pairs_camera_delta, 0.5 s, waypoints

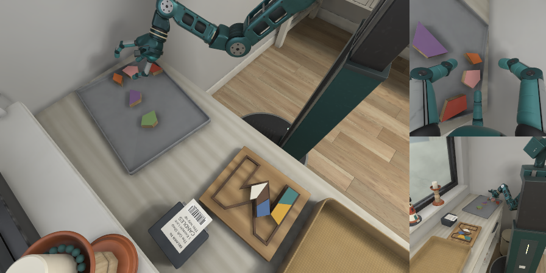R -278 -275 808, -77 31 55, -33 -94 7, 88, tips 0 -52 153, 46 27 153, -45 26 153. Base. Camera 677, 0 -47 -88

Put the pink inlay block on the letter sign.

position x=-25 y=-18 z=+10 rotation rx=-0.4 ry=+7.1 rz=+9.7 grip=-9 thumb thumb_x=+0 thumb_y=+6 thumb_z=+0 index index_x=-4 index_y=-2 index_z=+0 middle middle_x=+4 middle_y=-2 middle_z=+0 | base forward=+0 left=+0 turn_left=+0.0
